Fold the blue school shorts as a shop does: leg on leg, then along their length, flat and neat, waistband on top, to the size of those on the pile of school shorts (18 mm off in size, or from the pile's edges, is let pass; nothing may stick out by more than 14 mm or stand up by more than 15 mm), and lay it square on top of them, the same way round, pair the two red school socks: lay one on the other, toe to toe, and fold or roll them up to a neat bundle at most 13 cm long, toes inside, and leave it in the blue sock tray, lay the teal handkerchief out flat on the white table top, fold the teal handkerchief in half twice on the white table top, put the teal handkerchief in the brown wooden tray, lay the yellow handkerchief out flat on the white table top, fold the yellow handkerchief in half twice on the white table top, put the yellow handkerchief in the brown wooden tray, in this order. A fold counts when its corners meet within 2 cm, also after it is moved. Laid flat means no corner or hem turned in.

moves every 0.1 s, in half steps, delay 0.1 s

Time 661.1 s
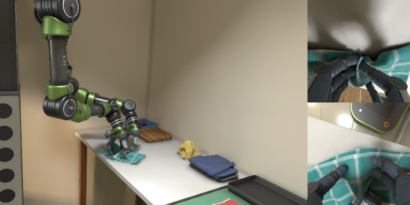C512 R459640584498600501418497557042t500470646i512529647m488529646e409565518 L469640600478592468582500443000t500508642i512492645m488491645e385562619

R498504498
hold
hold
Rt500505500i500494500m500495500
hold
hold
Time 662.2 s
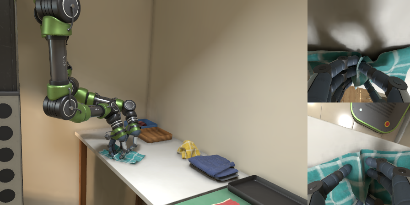C512 R459641584498600501418498557026t500478645i512520647m488522646e409565518 L469640600478592468582500443000t500508642i512492645m488491645e386562619

Rt500504500i500495500m500496500
Rt500504500i500495500m500496500
Ri500495500m500496500
Rt500504500i500495500m500496500
Ri500495500m500496500
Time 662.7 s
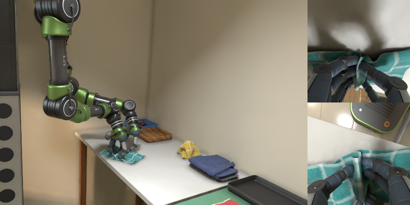C512 R459641584498600502418497557014t500484645i512513646m488516646e409565518 L469640600478592468582500443000t500508642i512492645m488491645e386562619

Rt500504500i500495500m500496500
Ri500495500m500495500
Rt500504500i500495500
Ri500495500m500495500
Rt500504500i500495500m500495500
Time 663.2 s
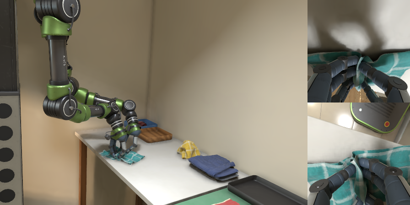C512 R459641584498600502418497557005t500488645i512508647m488510647e409565518 L469640600478592468582500443000t500508642i512492645m488491645e386562619

Rt500504500i500499500m500495500
Rt500501500m500494500
Rt500500499m500493499
Rm500492499
Rt500509497i500494498m500494497
Rt500518492i500487494m500489493
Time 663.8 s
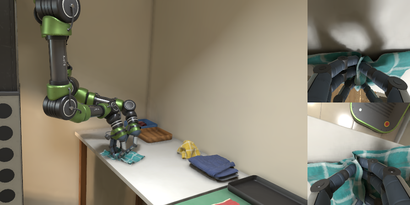C512 R459641584498600502418497557002t500487646i512507647m488504648e409565518 L469640600478592468582500443000t500508642i512492645m488491645e386562619

Rt500525487i500481490m500483489
Rm500482490
Ri500482491
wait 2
R496494499500500500500 L500494500
R496486499502500500500 L498486500502500500500
R498470498504500497500 L498474498504500497500
R497458496 L498464498506500497500
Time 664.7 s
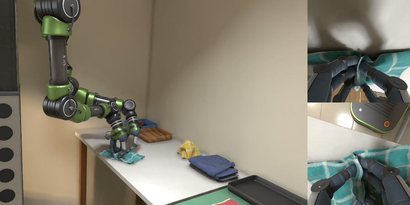C512 R459640584498600502418497557000t500490645i512505646m488506647e409565518 L470639600478592468582500443000t500508642i512492645m488491645e385562619

R497452496505500495500 L498456498507500495500
R495450497509500495500 L500454498509500495500
R497452496511500492500 L498452498511500492500
R497452496513500490500 L500452500511500492500
R497460496511500492500 L498458500511500492500
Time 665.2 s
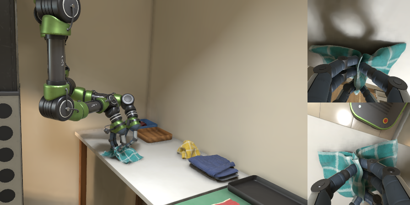C512 R459631584502600507418497557000t500490645i512505646m488506647e406565513 L469631600482595474582500443000t500508642i512492645m488491644e380563618

R498468498509500493500 L498468500
R498482498 L498480498506500497500
Lm500515493
R498498498
hold
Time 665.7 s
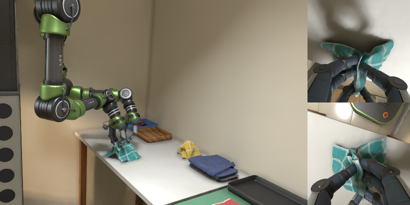C512 R459625584506599513418498557000t500490645i512505646m488506647e405565509 L469624600485597479582500443000t500508642i512492645m488491644e377564617

hold
R498492498 L498492500500500498500
R498482498502500500500 L498484500502500498500
R498470498504500497500 L498472500
R497462496504500497500 L500464500504500497500
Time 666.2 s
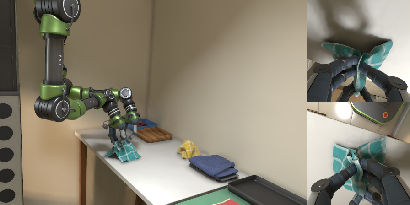C512 R459624584506599513418498557000t500490645i512505646m488506647e405565509 L469623600486597479582500443000t500508642i512492645m488491644e377564617

R495458497504500497500 L498458500506500497500
R496456499506500497500 L500456500505500495500
R498456498506500497500 L498456500506500497500
R498458498505500495500 L500458500506500497500
R497464496 L500462500504500497500
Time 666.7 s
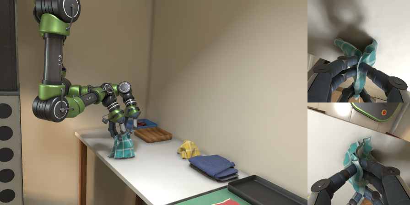C512 R459615584508598517418497557000t500490645i512505646m488506647e404564507 L469615600488598482582500443000t500508642i512492645m488491644e376564617

R497472496 L500470500
R498482498502500498500 L498482500502500498500
L498492500
R498496498
hold
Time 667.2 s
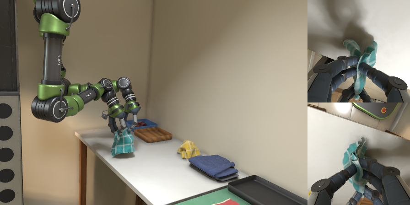C512 R459610584510598519417498556000t500490645i512505646m488506647e403564506 L469610600489598484582500443000t500508642i512492645m488491644e375564616

hold
hold
hold
hold
hold
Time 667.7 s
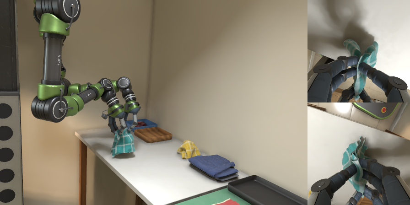C512 R459610584510598519417498556000t500490645i512505646m488506647e403564505 L469610600489598484582500443000t500508642i512492645m488491644e375564616

hold
hold
hold
hold
hold
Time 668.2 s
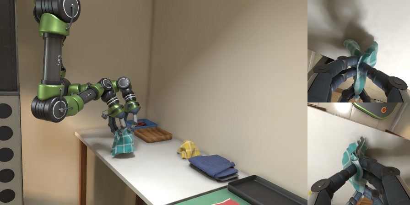C512 R459610584510598519417498556000t500490645i512505646m488506647e403564505 L469610600489598484582500443000t500508642i512492645m488491644e375564616

R493500505500498500500 L491498507500498500500
R484500513500494500500 L482498517500494500500
R473500522500490500500 L468498529500490500500
R466498529500488500500 L459500537500488500500
R461498534500486500500 L452500542500486500500
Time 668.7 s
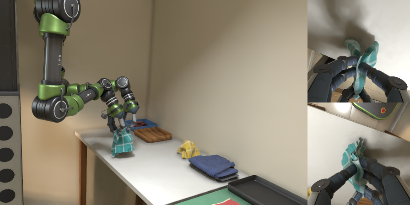C512 R457610586509598519416498554000t500490645i512505646m488506647e404564506 L467610602490598484584500446000t500508642i512492645m488491644e372564617

R459498537500484500500 L450500544500484500500
R459500539500484500500 L450500544500484500500
R461500538500484500500 L452500542500484500500
R461500536500484500500 L450500542502484500500
R461500534500484500500 L452500542502484500500
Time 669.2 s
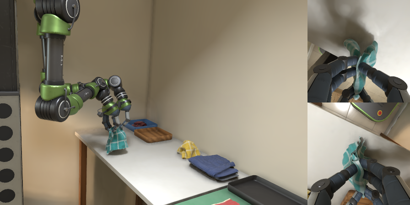C512 R449610594507598520411498545000t500490645i512505646m488506647e406565508 L457610611492598482589500455000t500508642i512492645m488491644e362565616

R466498529500486500500 L457500537502488500500
R473500524500490500500 L468500527500490500500
R488504512500494502500 L484504515500494502500
R500510502503496504500 L501508504503498504500
R513514494503498506500 L514514496503500506500
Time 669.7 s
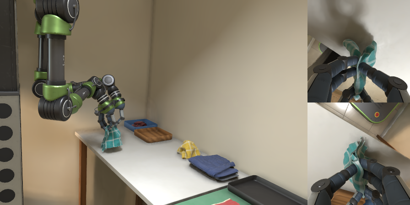C512 R443610600505598520407498536000t500490645i512505646m488506647e407565511 L449610618493598482593500464000t500508642i512492645m488491644e354565614

R521516489503500508500 L523518490503500508500
R526518486503500510500 L528518488503500510500
R528516486503500510500 L530516487503500510500
R530514485505500507500 L530512487503500510500
R530512485505500507500 L532510487503500508500
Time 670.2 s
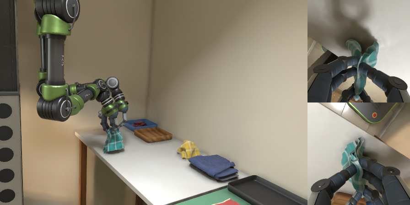C512 R447613598500598522407492535000t500490645i512505646m488506647e406565510 L454613617488598484593506464000t500508642i512492645m488491644e360565616

R532510485503500508500 L532510487503500508500
R532510485503500508500 L532510487505500507500
R532510485503500508500 L532510487505500507500
R532512485503500508500 L534510487503500508500
R532512485503500508500 L532512487503500508500
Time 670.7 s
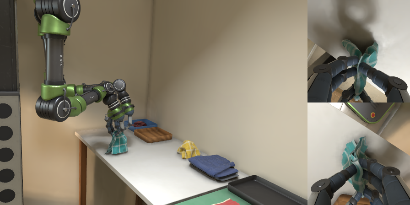C512 R454616596494597525407485535000t500490645i512505646m488506647e405565510 L460616614482597487593513465000t500508642i512492645m488491644e369565617

R532512485503500508500 L532514487503500510500
R530514485503500508500 L530514487503500508500
R530516485503502508500 L530514487503502508500
R528518486503502508500 L528516488503500508500
R528518488503500508500 L530518487503500508500
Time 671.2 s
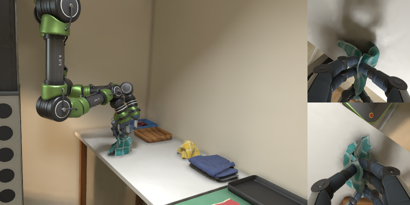C512 R461619593488595527409478534000t500490645i512505646m488506647e405565511 L467619611475596489592519465000t500508642i512491645m488491644e378563617

R528520486503500508500 L528520488503500508500
R528520488503500506500 L529518490503500506500
R526522488503500506500 L527520490503500506500
R526522488 L525520490503500506500
R525522488501500506500 L526522488
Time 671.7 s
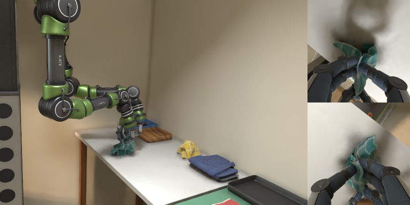C512 R467623591482594529410473534000t500490645i512505646m488506647e406565514 L473623609470595491590525465000t500508642i512491645m488491644e388561617

R525522488 L525522488503500504500
R525524488503502506500 L527524490503500504500
R525524488 L525524490503500506500
R525524488503500506500 L525524490
R525524488 L525524490503502504500
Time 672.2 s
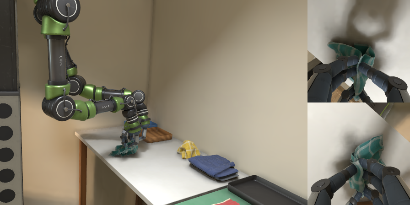C512 R472628589479593531411468534000t500490645i512505646m488506647e408565516 L479628607466594492589529466000t500508642i512491645m488491644e396558616

R523526488501500504500 L523524490503502504500
R523526488501500504500 L523524490503500504500
R523526488 L523524490503500504500
R523524488503500504500 L525524490
R525522488 L525520490500500502500
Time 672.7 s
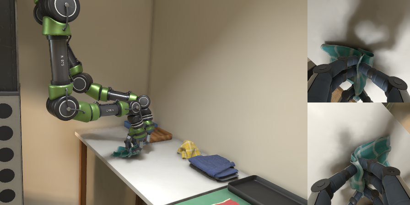C512 R477633587475592532412465533000t500490645i512505646m488506647e411565519 L484634605463593494588533466000t500508642i512491645m488491644e405554615

R526518488 L527518490500500502500
R528516488 L529514490
R528514488 L528512488
R526510488 L525508490
R521506491 L519504491
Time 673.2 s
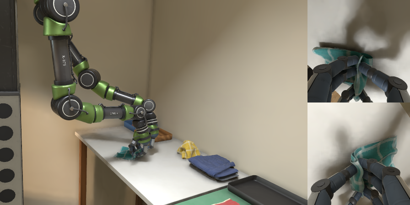C512 R483638584474591533413464533000t500490645i512505646m488506647e414565521 L490638603461592494588535466000t500508642i512491645m488491644e415548614

hold
L504500497
R500500498
hold
hold
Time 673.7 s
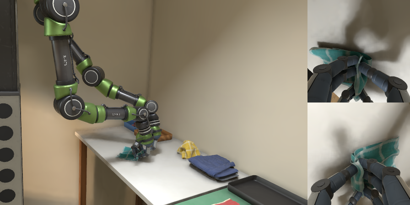C512 R486638583474591532413464533000t500490645i512505646m488506647e416565522 L492639602462592494588534466000t500508642i512491645m488491644e420544614

hold
L496496503t500483491
L494494503t500490495i500509495m500509496
L492494503t500504501i500497500m500496501
L490494503t500514503i500488501m500488502
L490494503t500516503i500486502m500486502
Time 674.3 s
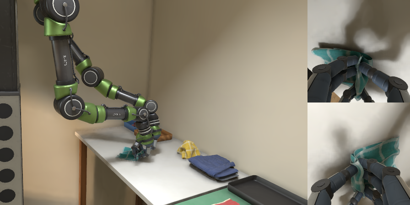C512 R486639583474591532413464533000t500492644i512505646m488505647e416565522 L492638602462592494588534466003t500510642i512490645m488490645e419545614

L490492502t500512502m500490501
L492492501t500505501i500495501
L492494501i500499500m500499500
hold
Lt500499500
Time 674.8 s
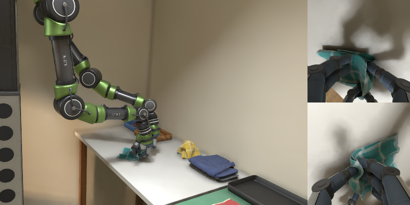C512 R486639583474591532413464533000t500492644i512505646m488505646e416565522 L491637602462592494588534466029t500524645i512478647m488478646e416547614

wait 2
L498488500
L496476501
L496464501499500494500
L492460503497500490500
L481462511495500483500
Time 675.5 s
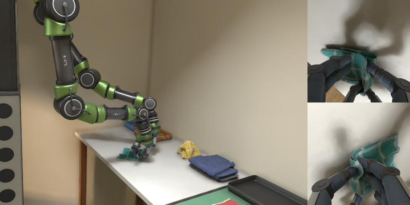C512 R486639583474591532413464533000t500492644i512505646m488505646e416565522 L491634602462592494588534466028t500523645i512478646m488478646e414549614

L470466519492500477500
L457474525492502471500
L453482525491502469500
L451490522491502469500
L452496517491500469500
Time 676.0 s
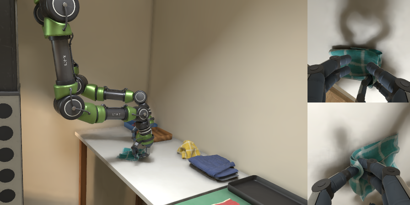C512 R486639583474591532413464533000t500492644i512505646m488505646e416565522 L485628606479597490592516464028t500523645i512478646m488478646e395559617

L451500513491500469500
L447502512491500469500
L443504511491500469500
L441506509492500471500
L447506508492500477500
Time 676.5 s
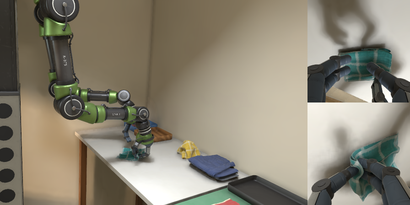C512 R486639583474591532413464533000t500492644i512505646m488505646e416565522 L475627609502599483593492464028t500523645i512478646m488478646e372564617

L458504506495500483500
L476502504
L488502502499500494500
hold
L498500500
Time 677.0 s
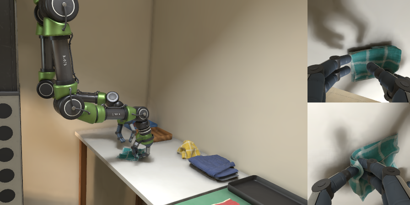C512 R486639583474591532413464533000t500492644i512505646m488505646e416565522 L468628610514597480591479464028t500523645i512478646m488478646e359565616

hold
Rt500520489i500483491m500483491
R496498499t500513493i500491494m500490494 L496496501
R494496501t500498499i500505499m500505499 L494492503
R492494501t500487501i500515500m500515500 L493486507
R492492501t500485502i500516501m500517501 L491482509
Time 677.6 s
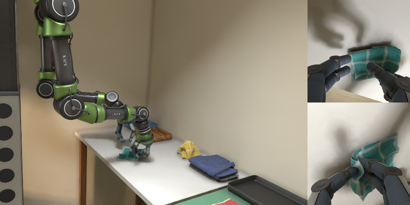C512 R486638583474591532413464533000t500491643i512508645m488507645e416565522 L467628611515597480591479464028t500523645i512478646m488478646e359565616

R490490502t500488502 L492480511
R490490502t500495501i500505501m500505501 L491480509
R492490501t500499500m500501500 L491484509
R494492501 L493486507
hold
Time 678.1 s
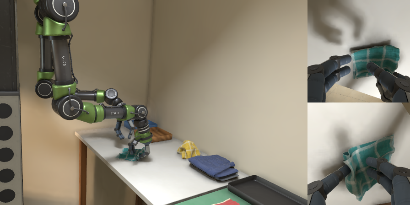C512 R484637584474591532413464533027t500478645i512522647m488521647e415565521 L466624613514597480591479464028t500523645i512478646m488478646e357565615

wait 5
R500498500
hold
hold
R498498500
hold
hold
R501498504498500500500 L495496505501496504500
R503500508496500499500 L490492514501494506500
